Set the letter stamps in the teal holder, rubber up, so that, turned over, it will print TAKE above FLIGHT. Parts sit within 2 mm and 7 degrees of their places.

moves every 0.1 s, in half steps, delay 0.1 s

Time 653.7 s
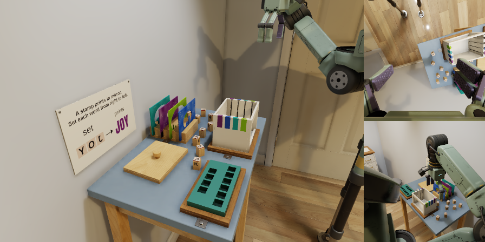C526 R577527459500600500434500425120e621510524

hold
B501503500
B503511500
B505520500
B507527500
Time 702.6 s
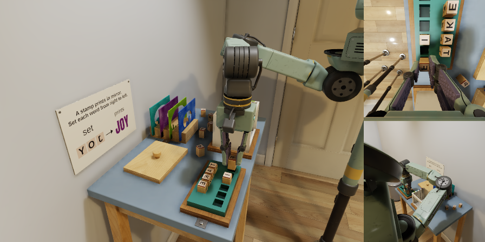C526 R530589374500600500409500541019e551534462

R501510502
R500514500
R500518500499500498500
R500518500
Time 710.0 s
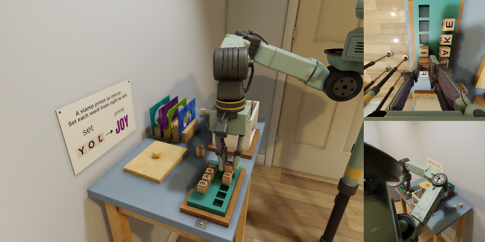C526 R526588369504600498409504542019e551531456

R501510502
R501516502
R502518499501500504500
R503516498503500508500
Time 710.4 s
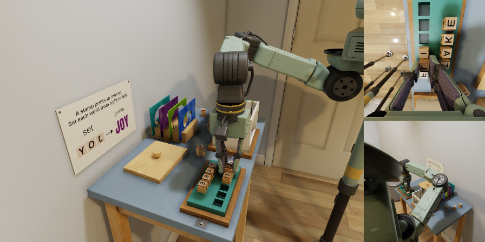C526 R527592369503600498409503542019e551532456

R502510499
R500504500501500502500
R500500500
hold
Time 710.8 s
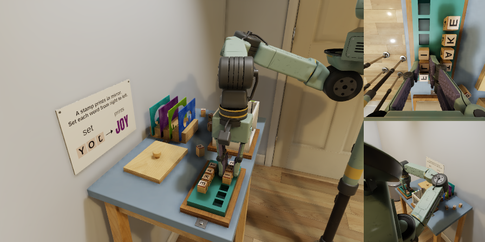C526 R527593368500600500409501542019e551532456

hold
hold
R500500500500500500514
hold
hold
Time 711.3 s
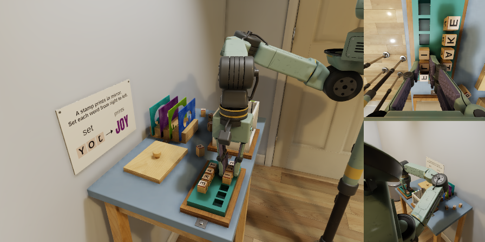C526 R527593368500600500409501542021e551532456

hold
hold
hold
R500488500e500502500
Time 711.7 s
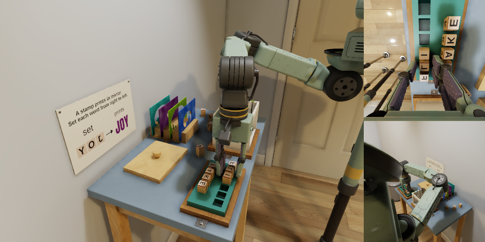C526 R527593368500600500409501542033e551532456

R500468500e497508499
R497442509500498500500e501500504
R495418525500492500500e509478513
R493414550500484500500e517468532
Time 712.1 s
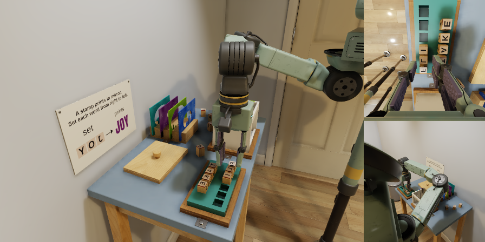C526 R526583370500600499409501540033e551532456

R487420581500474500500e522474558
R482440603500464500500
R480454617500454500500
R480470624502448499500
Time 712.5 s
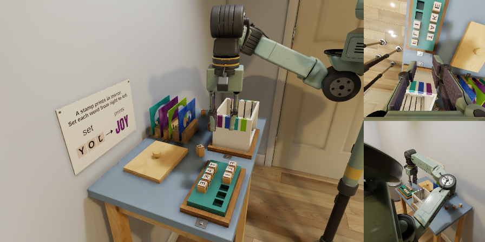C526 R523567389500600499402500519033e556527468

R479482627502448499500e535504588
R478492625502450499500
R479496630502448499500
R480500629502448499500
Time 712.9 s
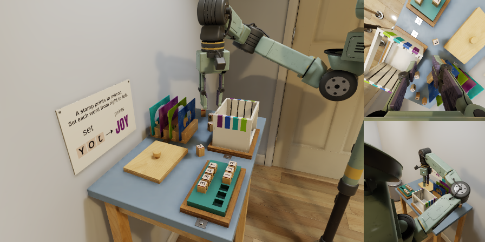C526 R518563420500600499403500475033e565530492

R477500628501448502500e547512570
R477500628501448502500e558492565
R480504624502450499500e551498555
R479512627502448499500e551500550
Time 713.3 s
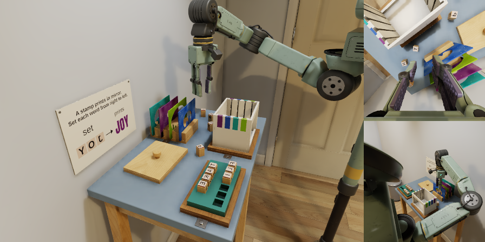C526 R514563444500600500417500444033e573532504

R478522625500448500500e550504546
R479532623501452502500e542514542
R482548613501456502500e539516537
R483568598501464502500e535524534
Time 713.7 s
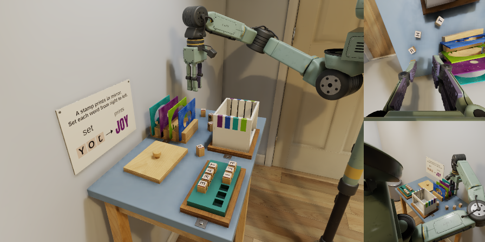C526 R510569472500600499443500418033e583533514

R490578564501476502500
R493574536503486501500
R497560517
R501536504
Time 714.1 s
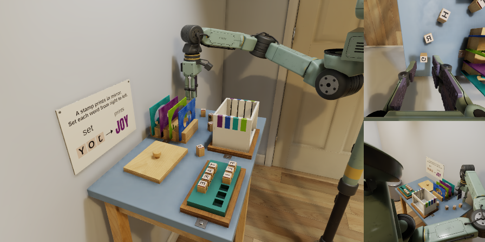C526 R508585485500600500457500410033e589541520

R500514500500500500500
hold
hold
hold
R500512500
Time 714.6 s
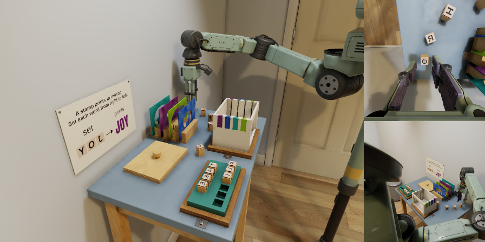C526 R508588485500600500457500410033e589543521

R498526501
R498534501
R497534499
R499528498
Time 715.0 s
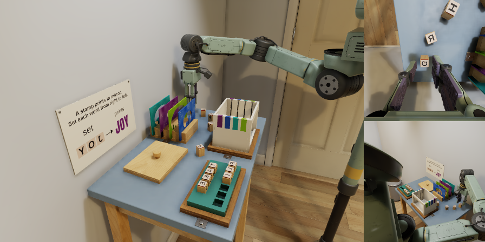C526 R508593485500600500457500410033e589545522

R500518500500500500482
hold
hold
R500500500
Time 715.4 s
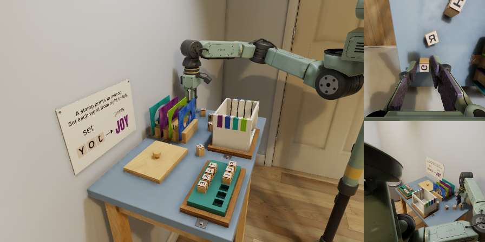C526 R507597485500600500457500410028e589547522

hold
hold
R500496500
R500480500500500500495
